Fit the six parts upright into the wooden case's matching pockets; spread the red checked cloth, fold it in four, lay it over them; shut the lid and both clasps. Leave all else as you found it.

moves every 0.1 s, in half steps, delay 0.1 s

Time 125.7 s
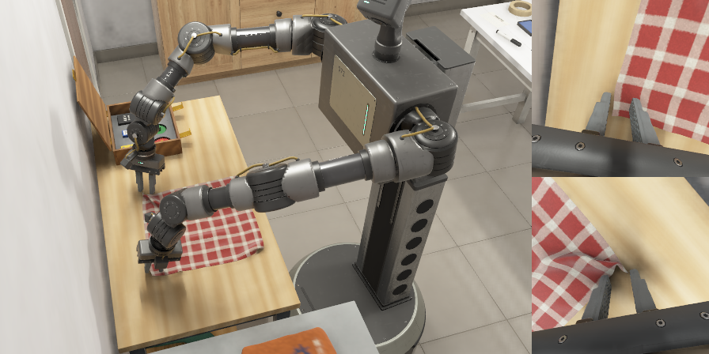C545 R409822559494597478403500526028e452721612 L425822485471595512593525528028e505733478

R500494500 L500494500
R498470499 L500468500
R501444498500500500506 L502440501500500500506
R523434505502494501500 L532434506499498496500
R554444515504486501500 L569448514498498493500
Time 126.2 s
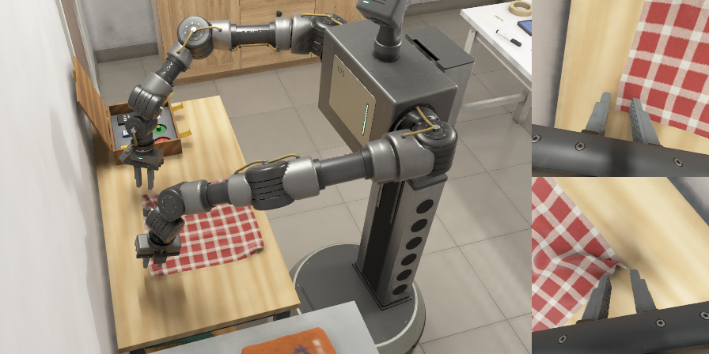C545 R409815559494597478403500526032e452718613 L425815485471595512593525528030e505727475

R583466522506480502500 L600466523499498491500
R599484525508476502500e505462550 L615482528497498491500
R607494528508474501500e506468542 L619494528497498489500
R608496530508474501500 L621498528498498487500
R607496528508474501500e504498539 L619496528500498487500
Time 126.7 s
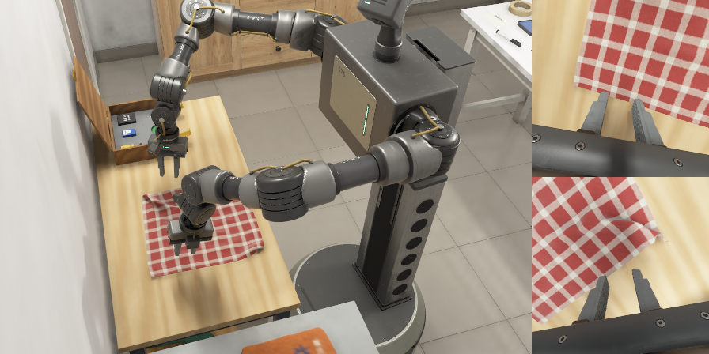C545 R430809564496598482400497507034e452707624 L450809490478597509594519530034e511713456

R606498530508474501500 L621498528498498487500
R607496528508474501500 L619496528497498489500
R607496528508474501500 L619498528497498489500
R607496528508476501500 L620498526498498487500e507486490
R607496528508476501500 L622498526498498487500
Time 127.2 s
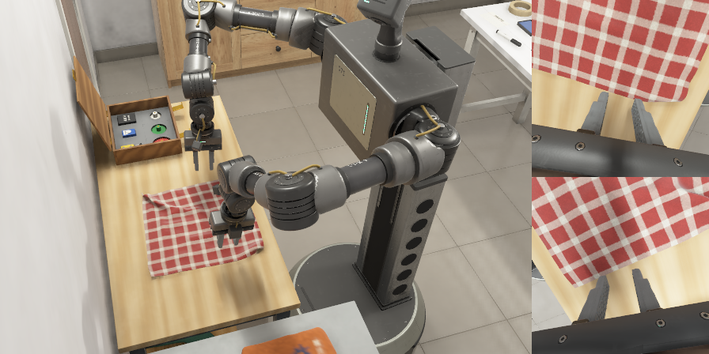C545 R457808571497599488401496485034e453706631 L479808497486599507594511531034e516709447

R607496528508474501500e497490476 L621496528498498487500
R598496527508476501500 L614496526497498489500
R565496519506484502500 L576498518499498491500
R527498507
R504500501501498498500 L506502502
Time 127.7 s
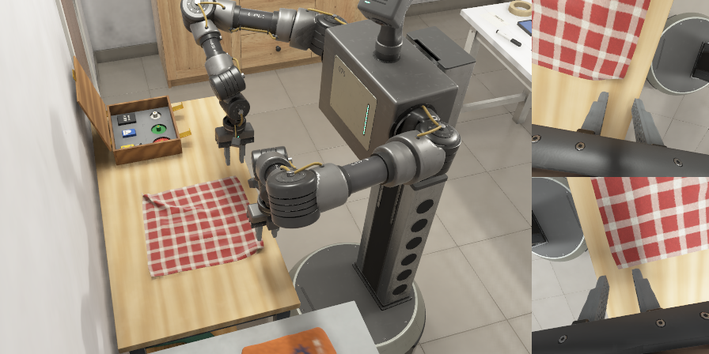C545 R478807577497600493405495468034e453705626 L503806502493600505595505532034e516707446

R498502499
L502502501
hold
hold
hold
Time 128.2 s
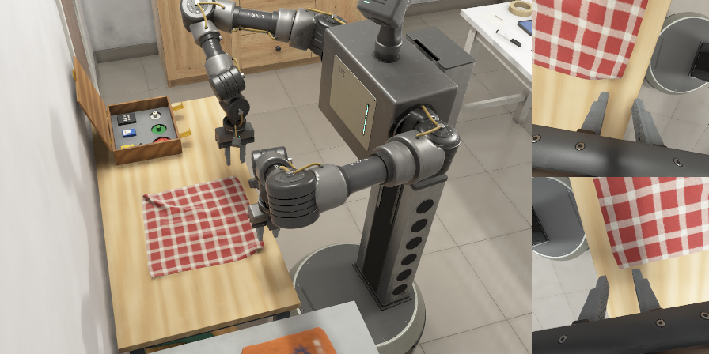C545 R478807577498600493405496468034e453705626 L504807502494600505595504532034e516707446

R460504481499500502466
R422508462501502503500
R396510450501502503500e498498480
R397508448501502503500e498498468
R395508448501502504500e497502463
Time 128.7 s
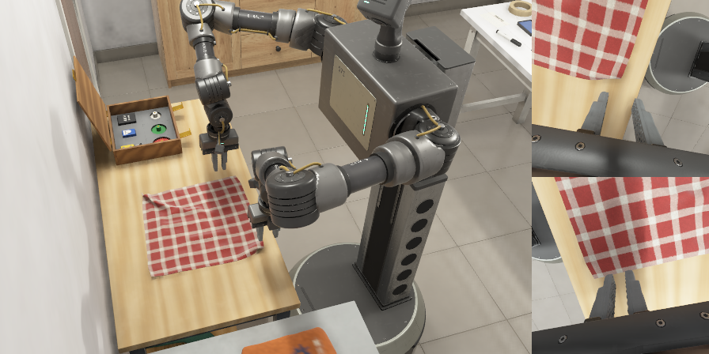C545 R463809570497600494405495468008e453705624 L504807502494600505595504532034e516708446

R399508449501502504500e497508457
R398508451501502504500e498508453
R398508451e499510449
R397510448501502504500e501512437
R397510448e503520432
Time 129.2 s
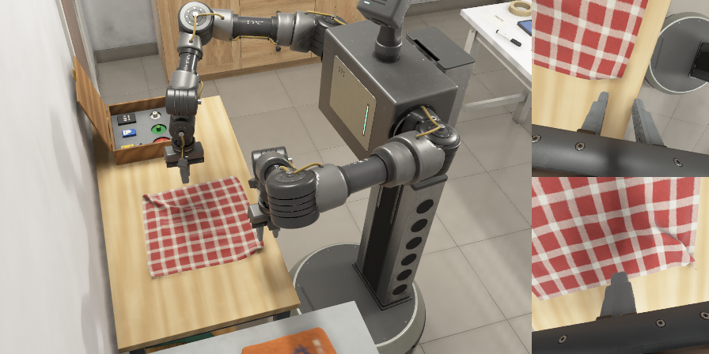C545 R438811558495600495405494470000e452707613 L504807502494600505595504532034e516708446

R399508449500502506500e506522428
R400510451 L500500500
R408518454501502504500e514550416
R422530460e520560416
R451546476e520564437
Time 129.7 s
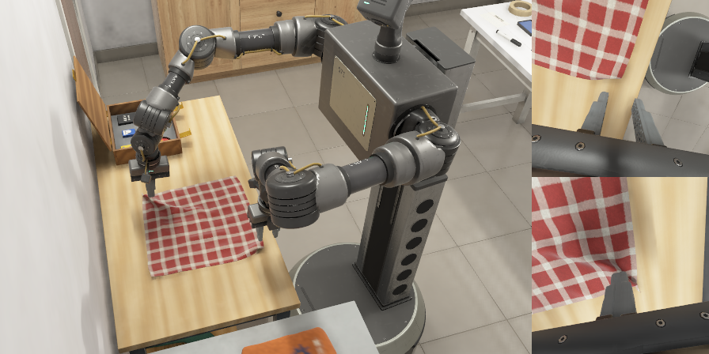C545 R414814546492600495405491471000e454714594 L503807502494600505595504532034e516708446

R475552488499500504500e513558464
R492550498e507554483
R498540499
R499524502
hold
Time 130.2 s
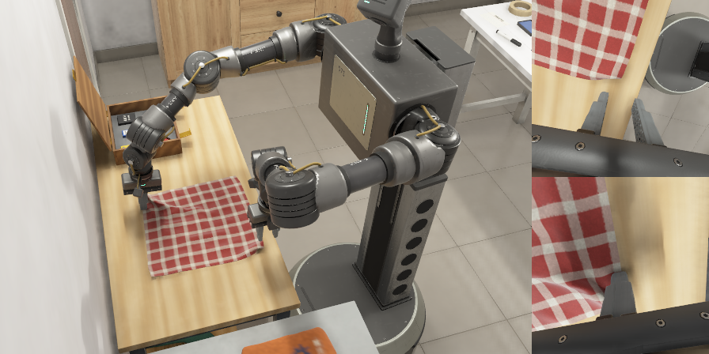C545 R409824544491599495405490471000e457727584 L504807502494600505595504532034e516707446

R494510500
R485510501
R480510502
R480510502
R480510502
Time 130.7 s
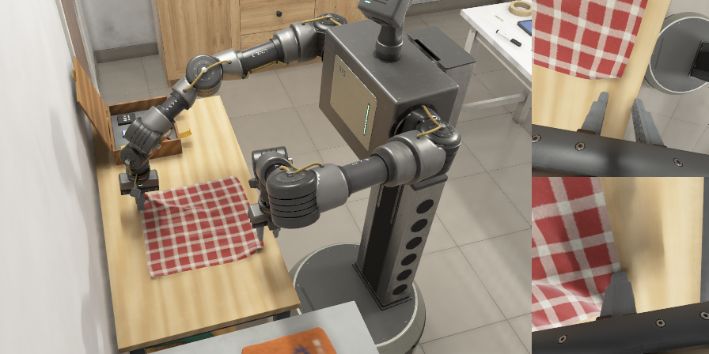C545 R406824544491599495405490471000e458729581 L504807502494600505595504532034e516708446

R481504500
R485480500
R495452503502500501534
R516430509500500500500
R542430520
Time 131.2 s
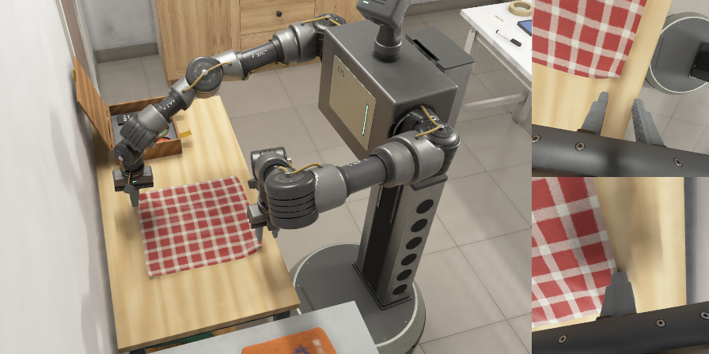C545 R403819544491599496405490471000e459728579 L503807502495600505595504532034e516707446

R568450530499500497500
R588474539
R601490545499498496500
R605494546
R605494546499500496500
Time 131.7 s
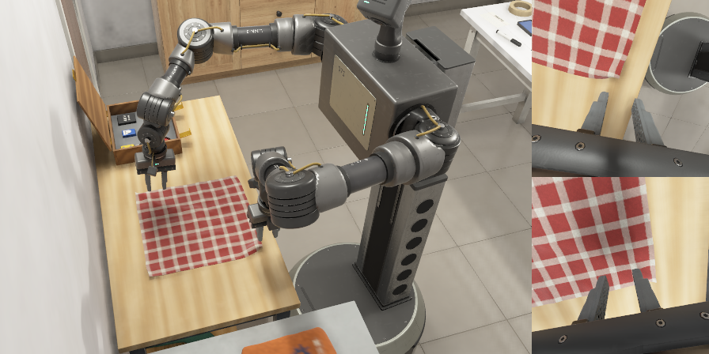C545 R422810552492600495405491471034e452714603 L503807502495600505595504532034e516707446

R607496547499500496500
R604496548
R604498548499500496500
R603498546500500494500
R605496546
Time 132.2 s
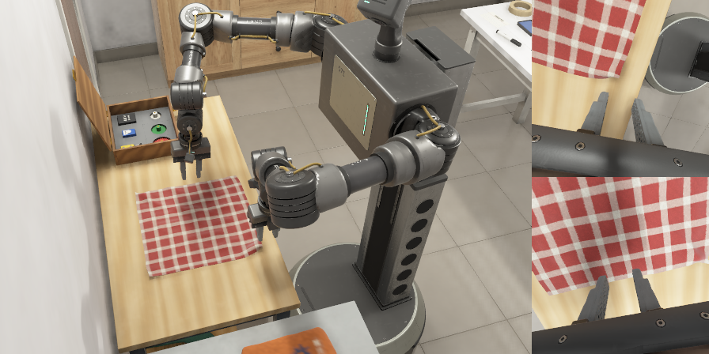C545 R447808563494600493405492471034e452712620 L503807502494600505595504532034e516707446

R605496546499498496500
R606496549499498496500
R607498547e503502518
R597498544501500496500e501500504
R564498529501500496500
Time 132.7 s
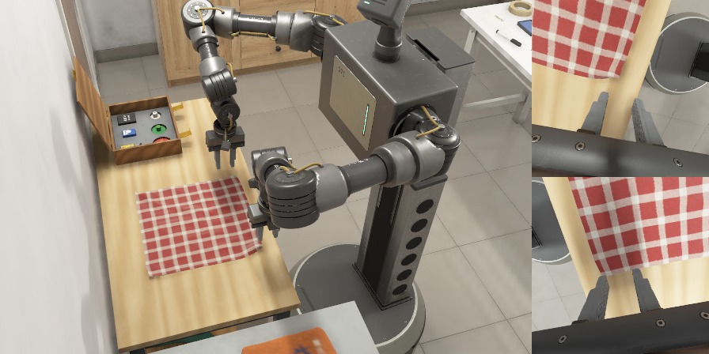C545 R473807574496600492405494470034e453713629 L503807502494600505595504532034e516708446

hold
hold
hold
R500500500
hold
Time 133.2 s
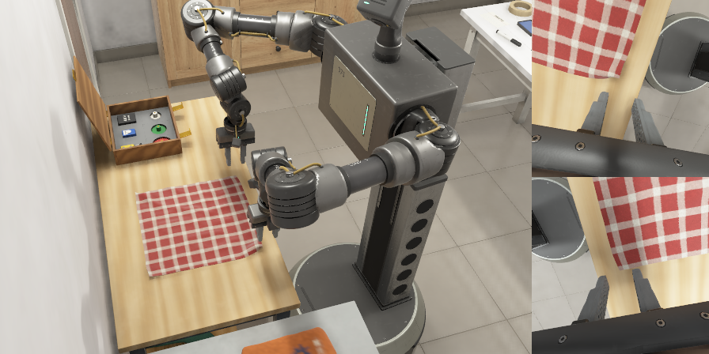C545 R478807576498600493405496470034e453713629 L503807502494600505595504532034e516708446

hold
R498534499504494501500 L487530515496502499500
R496566501506490502500 L472560529494504498500
R496582501506490502500 L466576533494506498500
R493572502504492501500 L471572526494504498500
R498554499 L484558516
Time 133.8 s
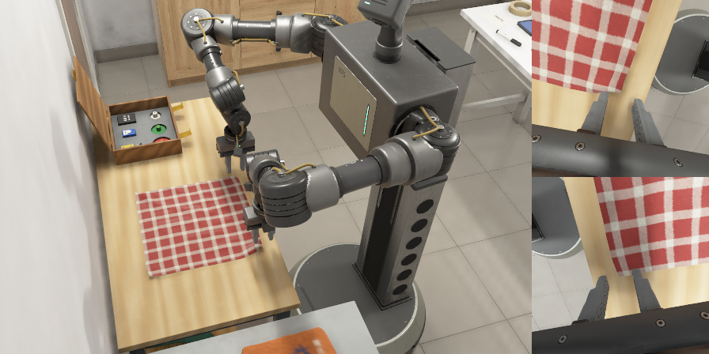C545 R478817576497600496406496465034e452721626 L499816506496600502595503530034e512715454

R503538499 L498544508
R503520499 L502524501
R500510500500500500492 L501510498501500503492
hold
R496510499499500502486 L498510499500500500483
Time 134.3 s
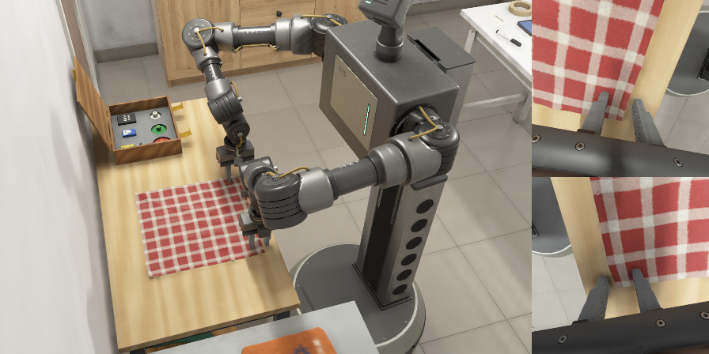C545 R478824576497600497407496463031e453727625 L497824508496600501596504529034e510722458

R494510498 L496510499
R496510499500500500491 L496508499500500500476
L494508498e499498502
R498510499499500497495 L493508496499500502469
R496510499 L497508497
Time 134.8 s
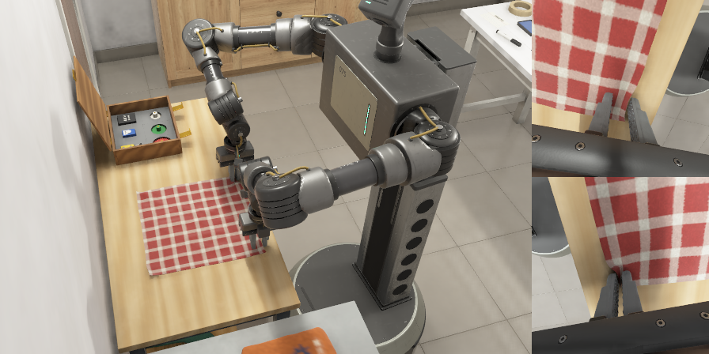C545 R477824576496600497407495463007e453727625 L497824508496600500596504529016e510722458

hold
R498510499501500498500
hold
hold
hold
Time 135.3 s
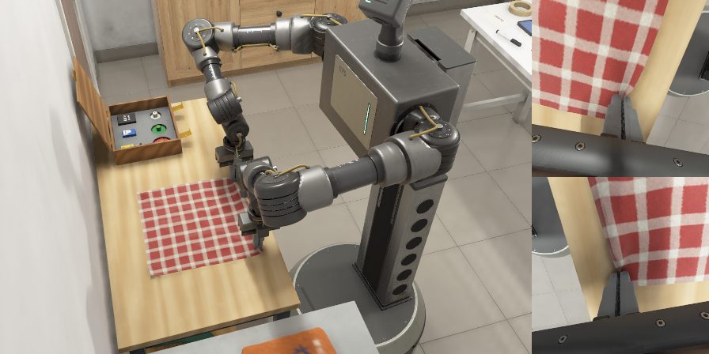C545 R477824576496600497407495462002e453727625 L497824508496600500596504529002e510721458

R497508501 L497506497
R497506501 L497504497
R497504501
R498502499 L499502497
hold
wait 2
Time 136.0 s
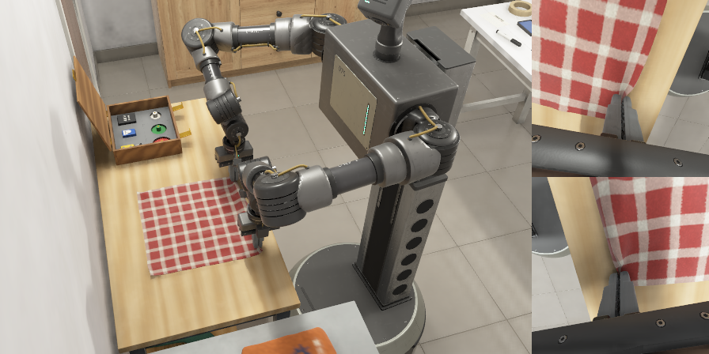C545 R477824576497600497407496463002e453727625 L496824508496600500596504529002e510721458

R478474495499508496500 L480474491504502499500
R457444488496516492500e499448523 L456444486507504498500
R440422483496518492500e498428525 L439422480507502498500
R438420482497514495500 L439420480504502501500
R435416481498506499500 L433416481501502509500
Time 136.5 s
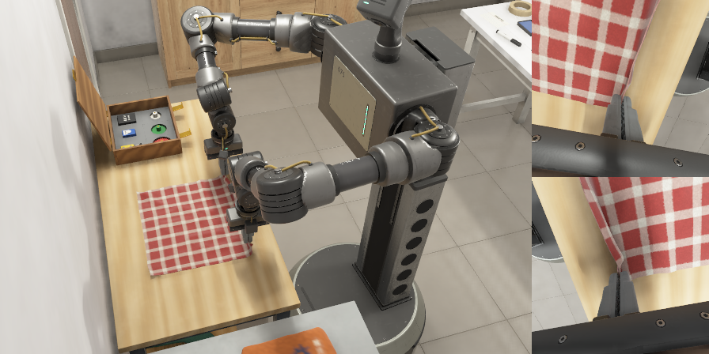C545 R468814573500600495404499471002e453719629 L488814505497600504596502528002e511714455

R431416480 L427418479498502514500
R425418478499500504500 L421418477495500515500
R421426477499502504500 L417426476495500515500
R410446473499502504500 L406444472495500517500
R402474471499500504500 L398474470494500519500
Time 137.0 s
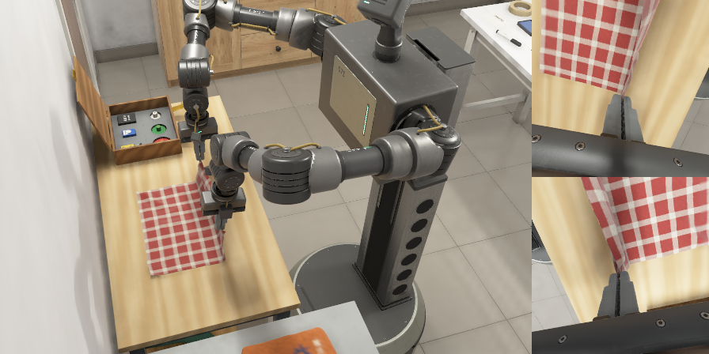C545 R450794569499600493404497473002e454705630 L469794500486599502595513527002e512700455

R398512470499500502500 L397510469495500517500
R404544471501500498500 L402544471496500513500
R414568474e492536432 L410568471497500510500
R421578477501500498500e494546433 L419580476497500510500
R427584479 L425586478497500510500
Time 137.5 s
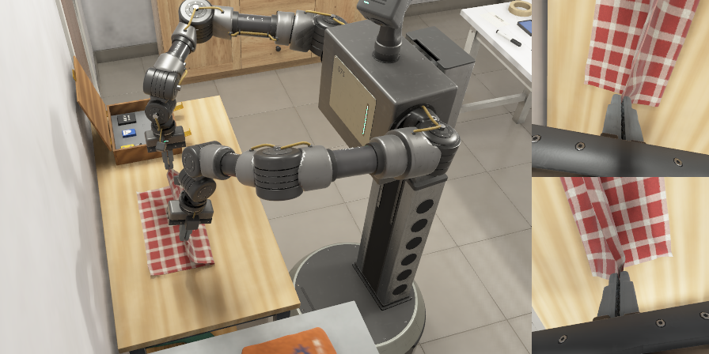C545 R427801562500600494404499473002e452707619 L445801493476597499593524526002e509705462

R430586482503500499500 L429586479497500510500
R438576482 L437576482
R448564485 L448564485498500506500
R460550487 L458550487
R471540491 L470538490
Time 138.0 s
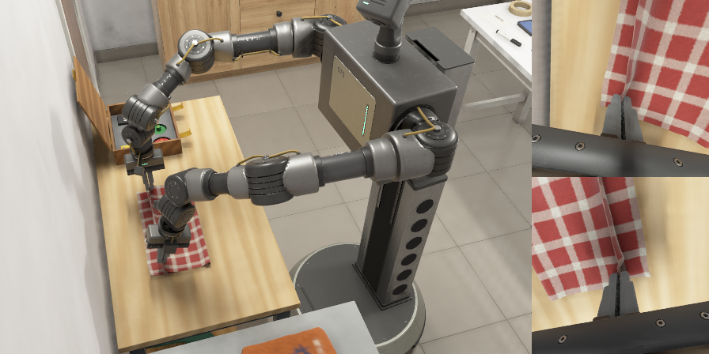C545 R411819558502600495404500473002e453721600 L429819489471596498592529526002e505724475

R483524495500500500500 L482524496
hold
hold
hold
hold
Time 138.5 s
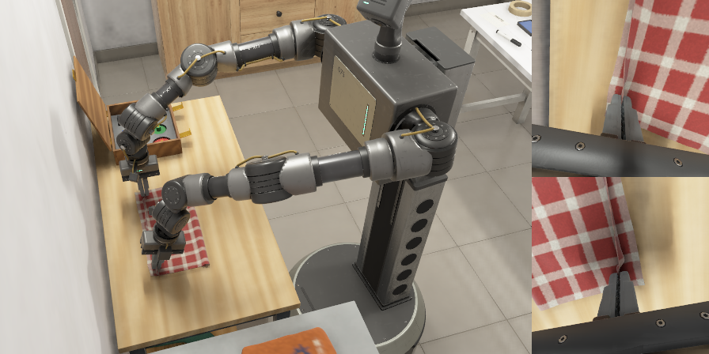C545 R408823557502600494404500473002e455727592 L426823488470595497592530526002e504731483

hold
R499500502500500500524 L500498500500500500524
R500498500
R502498501
hold
hold
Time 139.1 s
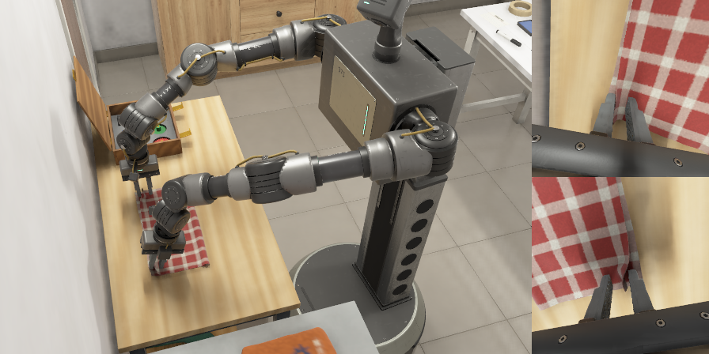C545 R408822557502600494404500473026e455727592 L426822488470595497592530526023e504731483

R498494499 L500496500
R496470499 L499470497
R496444499500502500514 L500442494500500500504
R501442503500510500500 L519426485503496499500
R509456505500520500500 L548426480504490495500e515432414
